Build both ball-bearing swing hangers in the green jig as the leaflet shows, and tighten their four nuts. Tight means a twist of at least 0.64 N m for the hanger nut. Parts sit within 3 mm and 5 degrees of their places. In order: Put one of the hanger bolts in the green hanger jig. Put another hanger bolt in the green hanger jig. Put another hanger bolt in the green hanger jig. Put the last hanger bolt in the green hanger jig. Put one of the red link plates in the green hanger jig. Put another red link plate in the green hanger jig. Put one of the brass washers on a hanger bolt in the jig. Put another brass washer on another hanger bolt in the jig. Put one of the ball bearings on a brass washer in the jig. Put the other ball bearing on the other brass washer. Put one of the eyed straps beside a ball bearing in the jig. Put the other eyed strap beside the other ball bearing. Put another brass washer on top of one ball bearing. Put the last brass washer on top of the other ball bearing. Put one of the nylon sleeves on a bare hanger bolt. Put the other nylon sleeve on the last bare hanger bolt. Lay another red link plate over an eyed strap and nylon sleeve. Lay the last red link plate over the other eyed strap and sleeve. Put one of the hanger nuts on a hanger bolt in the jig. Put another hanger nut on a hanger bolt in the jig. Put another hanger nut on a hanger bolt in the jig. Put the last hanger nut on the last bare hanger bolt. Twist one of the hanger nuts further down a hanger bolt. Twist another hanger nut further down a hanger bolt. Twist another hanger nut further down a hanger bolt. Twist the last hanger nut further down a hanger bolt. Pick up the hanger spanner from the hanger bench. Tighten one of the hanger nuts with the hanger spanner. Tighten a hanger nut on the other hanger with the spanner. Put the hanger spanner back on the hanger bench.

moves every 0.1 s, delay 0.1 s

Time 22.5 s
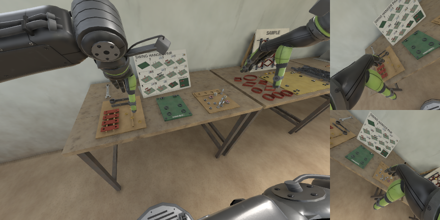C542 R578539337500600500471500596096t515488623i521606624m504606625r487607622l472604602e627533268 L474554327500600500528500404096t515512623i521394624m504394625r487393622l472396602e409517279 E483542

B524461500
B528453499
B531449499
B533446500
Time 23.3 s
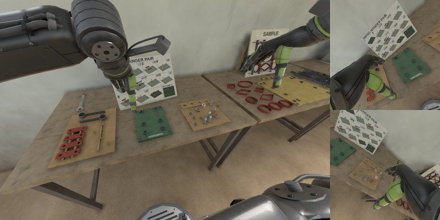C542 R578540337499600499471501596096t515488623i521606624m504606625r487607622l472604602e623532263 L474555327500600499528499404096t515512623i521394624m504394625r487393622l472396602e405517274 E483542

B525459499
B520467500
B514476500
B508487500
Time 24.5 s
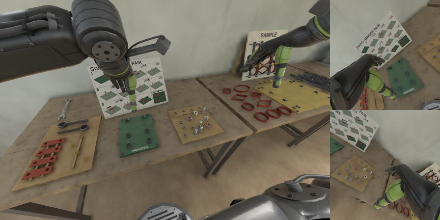C542 R578539337499600499471501596096t515488623i521606624m504606625r487607622l472604602e626533266 L474555327500600499528499404096t515512623i521394624m504394625r487393622l472396602e408517277 E483542

hold
hold
E505503
E524512
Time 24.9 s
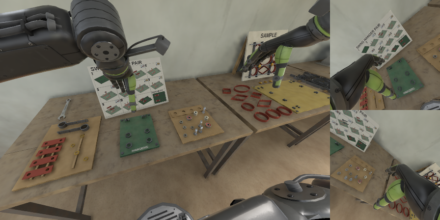C542 R579539336500600499472501596096t515488623i521606624m504606625r487607622l472604602e626532265 L475554327500600499527499404096t515512623i521394624m504394625r487393622l472396602e408517278 E484542

E549524
E565532
E560529
hold
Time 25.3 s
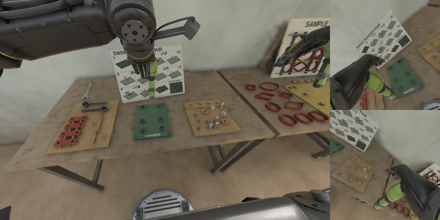C548 R600537318499600499493501600096t515488623i521606624m504606625r487607622l472604602e631530238 L497552332500600499506499400096t515512623i521394624m504394625r487393622l472396602e421514298 E496548

hold
hold
hold
hold
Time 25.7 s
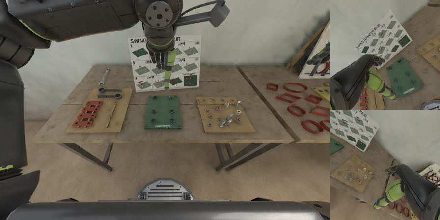C550 R605536312499600499500501600096t515488623i521606624m504606625r487607622l472604602e631530230 L503552333500600499499499400096t515512623i521394624m504394625r487393622l472396602e426514304 E500550

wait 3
R500500500
R501503501500501501500
R503507503e502507500
R504511505500501501500e502508500
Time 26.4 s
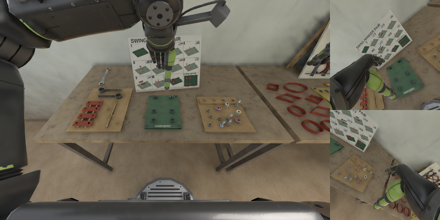C550 R606538313498600499500501600096t515488623i521606624m504606625r487607622l472604602e632531230 L503552333500600499499499400096t515512623i521394624m504394625r487393622l472396602e426514304 E500550

R505515507500501502500e503512500
R505519509500502502500e503513502
R504521511500501502500e503515505
R503524513500501502500e504519506
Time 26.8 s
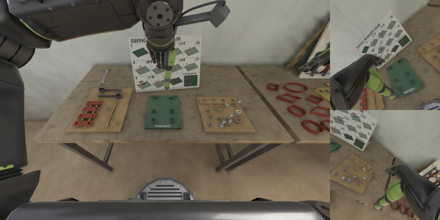C550 R609547317495600499502501600096t515488623i521606624m504606625r487607622l472604602e633537231 L503552333500600499499499400096t515512623i521394624m504394625r487393622l472396602e426514304 E500550

R500526514500500503500e503517507
R496528516500499502500e503518509
R493529517500498501500e503517510
R490528518500497500500e502514513
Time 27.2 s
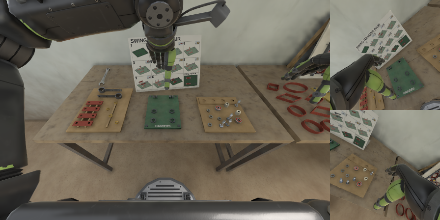C550 R608560324492600499501501600096t515488623i521606624m504606625r487607622l472604602e634545236 L503552332500600499499499400096t515512623i521394624m504394625r487393622l472396602e426514304 E500550

R487528518500497500500e500512514
R484527518500496499500e500513515
R483524516500495499500e499511516
R482522515500495498500e499506515 Le501498500
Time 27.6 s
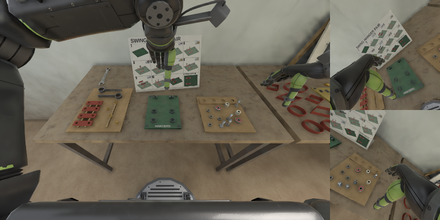C550 R602572331492600498495502600096t515488623i521606624m504606625r487607622l472604602e634551243 L503552332500600499499499400096t515512623i521394624m504394625r487393622l472396602e426514304 E500550

R481520514500495497500e499504515
R480516513501494497500e498502515 Le501499499
R482515510501495497500e499502512
R486511508501496497500e499502510
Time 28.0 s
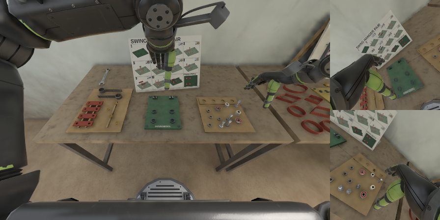C550 R594580337497600498487502599096t515488623i521606624m504606625r487607622l472604602e633552249 L503552332500600499500499400096t515512623i521394624m504394625r487393622l472396602e426513303 E500550

R488510506500496498500e499501509
R490506504500497498500e500499507
R493504502500498499500
hold
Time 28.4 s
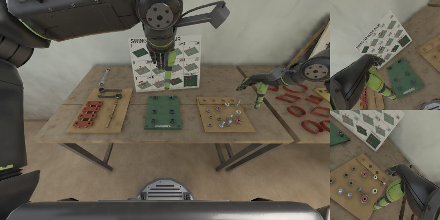C550 R590584340500600498482502598096t515488623i521606624m504606625r487607622l472604602e633552253 L503552332500600499499499400096t515512623i521394624m504394625r487393622l472396602e426513303 E500550

hold
R499499499
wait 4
R498497498
hold
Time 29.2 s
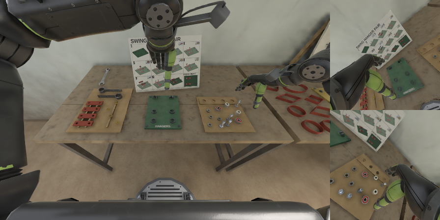C550 R590584340500600498482502598096t515488623i521606624m504606625r487607622l472604602e633552253 L503552332500600499499499400096t515512623i521394624m504394625r487393622l472396602e426514303 E500550

hold
hold
hold
L497500500
L492501503499501499500
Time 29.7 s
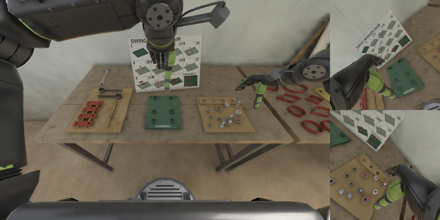C550 R590584339500600498482502598096t515488623i521606624m504606625r487607622l472604602e632552253 L503552333500600499499499400096t515512623i521394624m504394625r487393622l472396602e425514303 E500550

L486502506497503497500e485513501
L480503510496503496500e478518501
L474506512496504496500e473521499
L468508514497504495500e468524496
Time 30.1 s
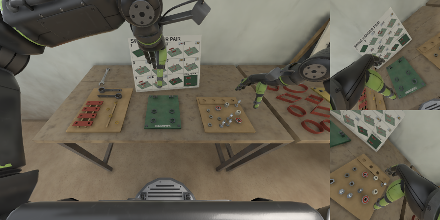C550 R590583339500600498482502598096t515488623i521606624m504606625r487607622l472604602e633552253 L495554337504600494494494400096t515512623i521394624m504394625r487393622l472396602e416520303 E500550

L462511515497505495500e463527492
L456513516497505495500e461530488
L451516515498504495500
L445519513500504496500
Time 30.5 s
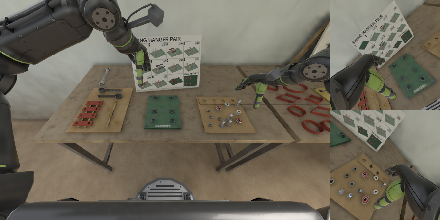C550 R590583339500600498482502598096t515488623i521606624m504606625r487607622l472604602e633552253 L477560344511599489487491401096t515512623i521394624m504394625r487393622l472396602e399533298 E500550

L441520510501503497500
L438522507502502498500e461531466
L437523503503502499500
L436523500503501501500
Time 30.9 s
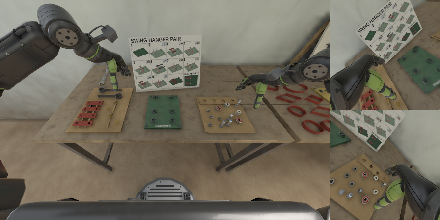C550 R590583339500600498482502598096t515488623i521606624m504606625r487607622l472604602e633552253 L451570348515599491482494402096t515512623i521394624m504394625r487393622l472396602e382546283 E500550

L437522496503501503500
L441519492503501505500
Re499500501 L446516489503500506500e483510461
L452513487503500506500e487507464
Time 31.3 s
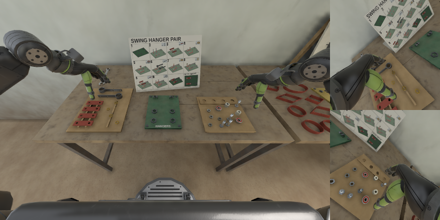C550 R590583340500600498482502598096t515488623i521606624m504606625r487607622l472604602e633552253 L425579346509600496482497402096t515512623i521394624m504394625r487393622l472396602e372551264 E500550

L460510488503500506500e491503468
L467508489502500505500e494500474
L476505491501500504500e495499480
L484503494501500503500e497499487
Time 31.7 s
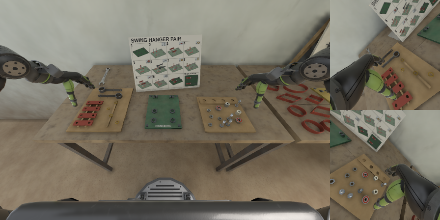C550 R590583340500600498482502598096t515488623i521606624m504606625r487607622l472604602e633552253 L410583342501600499482499402096t515512623i521394624m504394625r487393622l472396602e368551253 E500550

L493501497e499500494
Le500500498
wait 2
L500499499
hold
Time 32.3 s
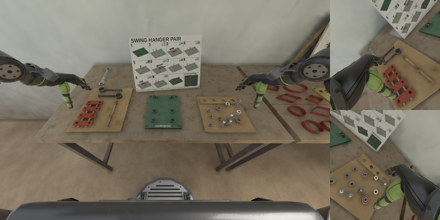C550 R590583340500600498482502598096t515488623i521606624m504606625r487607622l472604602e633552253 L408583341500600499482499402096t515512623i521394624m504394625r487393622l472396602e368551251 E500550

hold
L500498499
hold
hold
L500499499
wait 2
Li499500500m500507500r500502500
Li497500500m500533494r500520501l501508504
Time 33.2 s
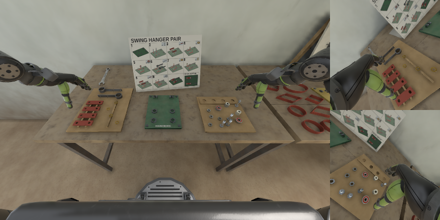C550 R590583340500600498482502598096t515488623i521606624m504606625r487607622l472604602e633552253 L408583341500600499482499402096t515512623i521394624m504394625r487393622l472396602e368551251 E500550

Li495500500m501556473r501552487l503537506
Li495500500m502552456r502563458l507561486
Lm502530460r502544447l507556457
Lm501509477r502516459l505528452
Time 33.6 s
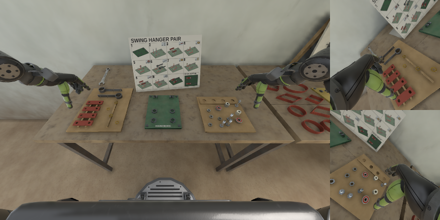C550 R590583340500600498482502598096t515488623i521606624m504606625r487607622l472604602e633552253 L408583341500600499482499402072t515512623i516395624m506455586r489459585l478456591e368551251 E500550

Lm501503491r501502485l501504470
Lm500501494r500500498l500499493
Lm500500496r500500498l500500498
Lr500500498l500500498
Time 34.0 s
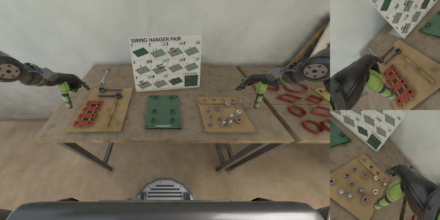C550 R590583340500600498482502598096t515488623i521606624m504606625r487607622l472604602e633552253 L408583341500600499482499402071t515512623i515395624m506457576r490460570l479461562e368551251 E500550

Lr500500498l500500498
Lr500500498
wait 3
Ri501500500m501500500r500484501l500495502
Ri502500500r500456492l502471507
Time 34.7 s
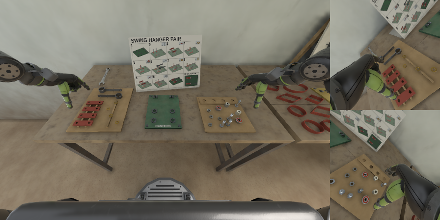C550 R590583340500600498482502598096t515488623i522606624m504606625r487598623l472601604e633552253 L408583341500600499482499402071t515512623i515395624m506457574r490460566l479461560e368551251 E500550

Rm502500500r502437465l506442492
Ri502500500r503451448l507440464
Rr503476456l505465455
Rr501496478l501492466
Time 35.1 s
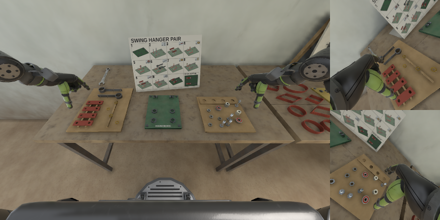C550 R590583340500600498482502598096t515488623i524605624m506606625r490540575l479538575e633552253 L408583341500600499482499402071t515512623i515395624m506457574r490460566l479461560e368551251 E500550

Rl500501488
Rr500501496l501500495
Rl501500497
Rr500500498l500500498
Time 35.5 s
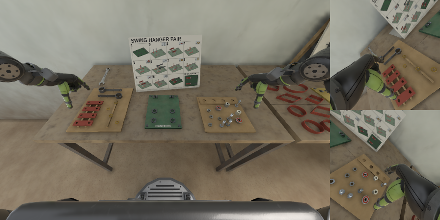C550 R590583340500600498482502598096t515488623i524605624m506606625r490540567l479539561e633552253 L408583341500600499482499402071t515512623i515395624m506457574r490460566l479461560e368551251 E500550

Rr500500499l500500498
R497500497501498500500t500510501i500486501m500489500l500500499 L499503495500498500500t500490502i500516502
R491503491501493500500t500512501i500485501m500488500 L495513486501496500500t500488502i500517502
R484507484502488501500t500512501i500487500m500488500 L492523477502494500500t500488501i500515501
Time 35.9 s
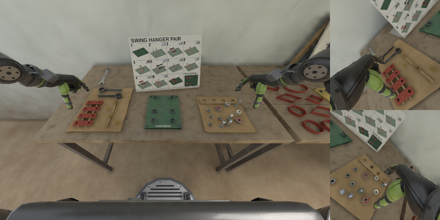C550 R587584337500600499475501597081t515498624i524592626m506596625r490540566l479539560e633552251 L406587337500600500486500401054t515503625i515409626m506457574r490460566l479461560e367551247 E500550

R478511478503484501500t500512500i500489500m500488500 L490529471502492500500t500490500i500511500
R474514474503481501500t500513500i500488500m500488500 L490531470501491500500t500491500i500511500
R472516473502479501500t500512500i500488500m500488500 L491530473501492500500t500490500i500511500
R474517475502480501500t500512500i500489500m500488500 L494527480501494500500t500490500i500511500
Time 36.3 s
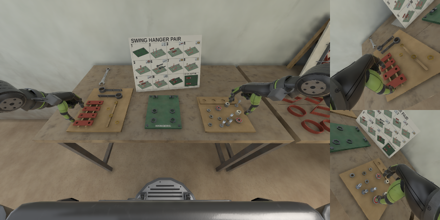C550 R578590328498600502452497587057t515510624i524580625m506584625r490540566l479539560e635551245 L403599326500600502497502400039t515493625i515421626m506457574r490460566l479461560e367548232 E500550

R478516480502483502500t500511500i500488500m500488500 L497523490t500491500i500505500
R484516486502488501500t500510500i500488500m500488500 L499516497500499500500t500491500i500504500
R491517492501493501500t500509500i500494500m500489500 L499507500t500496500
R497513497t500509500i500496500m500495500 L500501500t500493499i501512498m500500499r500500499l500500499
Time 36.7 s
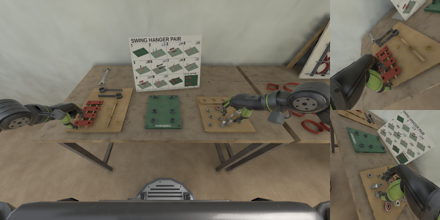C550 R570597321496600505436494576031t515522624i524567626m506569626r490540566l479539560e635551242 L402606323500600503500503400026t515483625i515427626m506457574r490460566l479461560e367547230 E500550

R500507499t500503500m500496500 Lt500497500i500501500m500499500l500500499
R500501500500500500500t500504500 Lt501490498i501509498m500500499
Rt500504499i500497499m500496499r500500499 Lt500499500i499495501m500500501l500500501
Rt500502500i500499500m500499500r499500500
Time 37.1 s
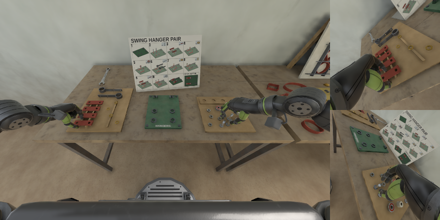C550 R570599321496600505435494576022t515528624i524565625m506565625r490540566l479539560e635551241 L402606323500600503500503400015t516475624i516434625m506456574r490460566l479461559e367547230 E500550

Ri500501500 Li499494501
Ri500501500
R501500502 L500500502
R502500502r501500500
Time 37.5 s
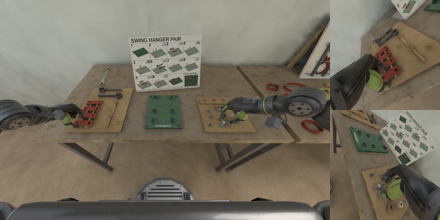C550 R570599321496600505435494576022t515528625i524565625m506565625r490540566l479539560e635551242 L402606324500600503500503400021t515479624i515428626m506457575r490460566l478461560e367547230 E500550

hold
hold
R500500500
R500501500
R498506500
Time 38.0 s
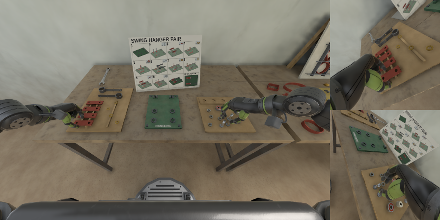C550 R570599321496600505436494576022t515528625i524565625m506565625r491540566l479539560e635551242 L402606324500600503500503400021t515479624i515428626m506457575r490460566l478461560e367547230 E500550

R497512500
R497515500
R499514500
R500509500
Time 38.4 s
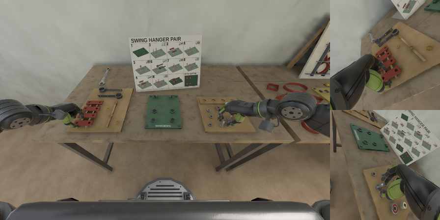C550 R569605321496600505435494576022t515528625i524565625m506565625r491540566l479539560e635552243 L402606324500600503500503400021t515479624i515428626m506457575r490460566l478461560e367547230 E500550

hold
hold
Rt500505500i500496500m500495500
hold
Rt500505500i500496500m500495500
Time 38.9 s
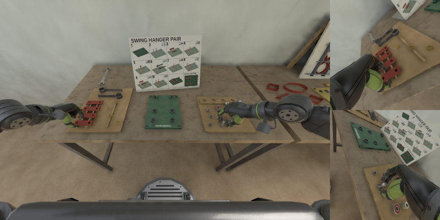C550 R569606321496600505435494576015t515531625i524562625m506562626r491540566l479539560e635552243 L402606324500600503500503400021t515479624i515428626m506457575r490460566l478461560e367547230 E500550

Rt500505500i500496500m500494500
Rt500505500i500496500m500495500
Rt500505500i500496500m500494500
Rt500505500i500495500m500494500
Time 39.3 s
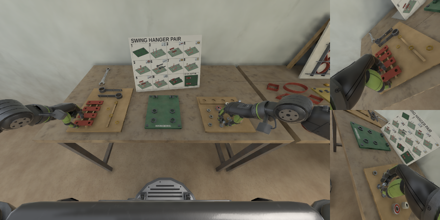C550 R569606321496600505435494576005t515537625i524558625m506556626r491540566l479539560e635552243 L402606324500600503500503400021t515479624i515428626m506457575r490460566l478461560e367547230 E500550

Rt500505500i500495500
Rt500500499i500495500m500499499
Rt500505498i499499499m500498498
Rt500509496i499498498m500496497r500500498l500500498
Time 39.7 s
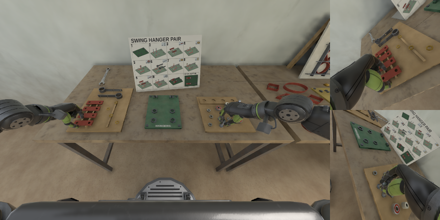C550 R569606321496600505435494576001t515537625i525555626m506553626r491540566l479539560e635552243 L402606324500600503500503400021t515479624i515428626m506457575r490460566l478461560e367547230 E500550

Rt501508498i499499499m500497499r500500497
Rl501500497
Rt500505499i499497499r500500497
Ri499496499r500500497l501500498
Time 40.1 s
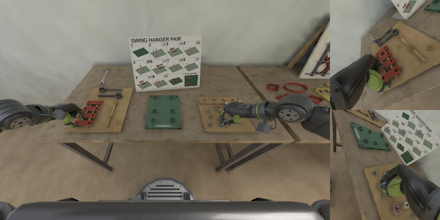C550 R569606321496600505436494576000t516540624i524557626m506552625r491540563l479539557e635552243 L402606324500600503500503400021t515479624i515428626m506457575r490460566l478461560e367547230 E500550

Ri499496498l500500498
hold
R500497500r499501498l500501498
R500484500
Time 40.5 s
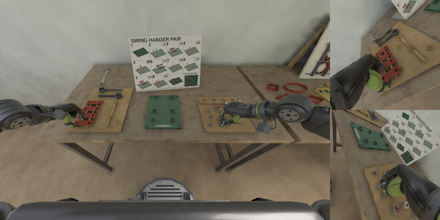C550 R569606321496600505435494576000t516539624i524556625m506552625r491540561l479539555e635552243 L402606324500600503500503400021t515479624i515428626m506457575r490460566l478461560e367547230 E500550

R499469501
R491464503500499500500
R479467505500498500500r500501499
R466479509500496500500e495506537
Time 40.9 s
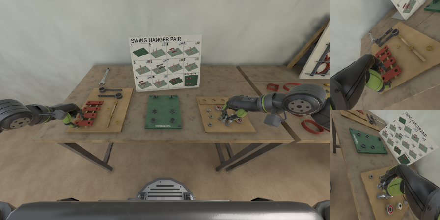C550 R565592323496600505434493575000t515540624i524556625m506550625r490541559l479540554e634553247 L402606324500600503500503400021t515479624i515428626m506457575r490460566l478461560e367547230 E500550

R456492513500494500500e489507548
R451499515500493500500
R450501514501493500500
R450502513501494501500
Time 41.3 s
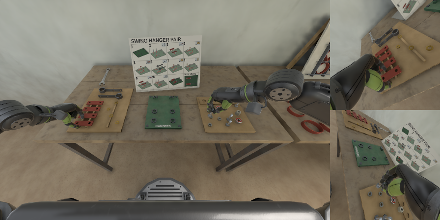C550 R544591328495600505427493568000t515540624i524556625m506550625r490541559l479540554e628557269 L402607324500600503500503400021t515479624i515428626m506457575r490460566l478461560e367547230 E500550

R451502512501494501500t501506498i499495499l500501499
R451503513501494500500i499497499m500499499e469506545
R451505513501494500500m500498499r500501499e466504542
R451506513501493501500t500505498m500499499
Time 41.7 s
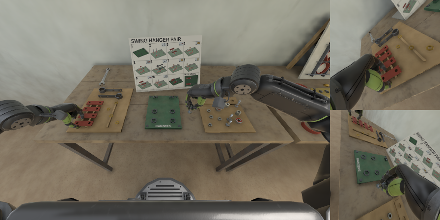C550 R523593334495600505421493561000t516541624i524556625m506550624r490542558l478541553e614560289 L402607324500600503500503400021t515479624i515428626m506457575r490460566l478461560e367547230 E500550

R451506513501493501500i499496499
R452508512501494501500t500506498i499495499m500499500
R453508512501494501500r500501499l500500499
R455509512501494501500r500501498
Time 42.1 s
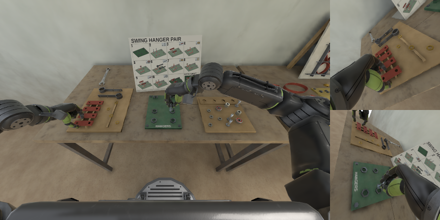C550 R503596339494600505416492554000t516542624i524556626m506550624r490542558l478541553e597564303 L402607324500600503500503400021t515479624i515428626m506457575r490460566l478461560e367547230 E500550

R459510511501495500500t500506498m500498499
R471513508501496500500i498494498l500500499e473503512
R485514504501498501500
R496509501
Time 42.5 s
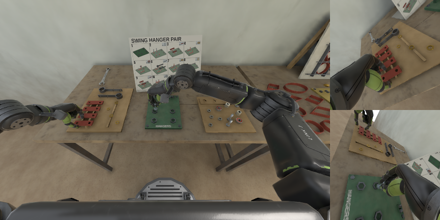C550 R488602343493600505413492548000t515542624i524556626m506549624r490543556l478541551e585565308 L402607324500600503500503400021t515479624i515428626m506457575r490460566l478461560e368547230 E500550

Rt500505498i499495498m500499500
R502500499t500504499m500500501r500500501l501500501
hold
Ri499497499m500499500r500499502
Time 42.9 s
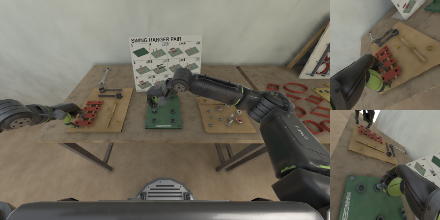C550 R487603343493600505413491548000t515541624i525556625m506549624r490543556l478541551e585566308 L402606324500600503500503400021t515479624i515428626m506457575r490460566l478461560e367547230 E500550

Rl500500501
hold
R502498498
hold
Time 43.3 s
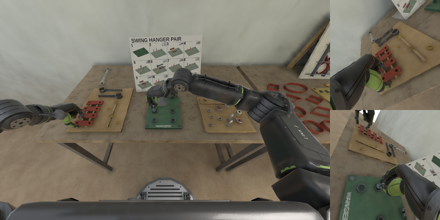C550 R487603343493600505413491548000t515541624i525556626m506549625r490542558l478541553e585566308 L402606324500600503500503400021t515479624i515428626m506457575r490460566l478461560e367547230 E500550

hold
hold
R501499499500504500500
R501499499500509500500
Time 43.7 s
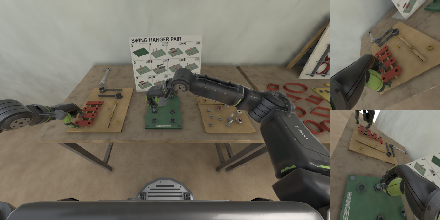C550 R487603343493600505415491552000t515541624i524556626m506549625r490542558l478541553e585566308 L402606324500600503500503400021t515479624i515428626m506457575r490460566l478461560e367547230 E500550

R501498498500511500500
R501498498500512500500
R502499498500512500500
R502499498500511499500
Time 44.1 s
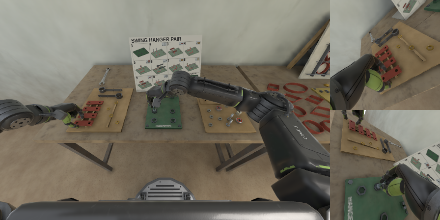C550 R488603343494600506425492566000t515541624i524556626m506549625r490542558l478541553e584567308 L402606324500600503500503400021t515479624i515428626m506457575r490460566l478461560e367547230 E500550

R502499499500510499500
R501499499500509500500
R500500499500506500500
R501501499
